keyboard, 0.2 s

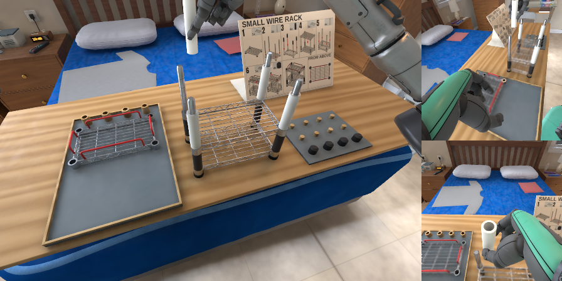R -40 146 460, -56 83 1, 0 -1 100, 10, tips 15 28 124, 15 63 126, 6 44 65, -10 42 58, -22 41 52. L -400 182 279, 41 88 -24, -51 0 -86, 27, tips 15 -17 124, 15 -76 125, 7 -44 74, -10 -40 66, -21 -40 59. Base. Head 6 39. Camera 681, -1 73 68, 100 1 0

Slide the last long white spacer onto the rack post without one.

R> a11 f6 s1 x10
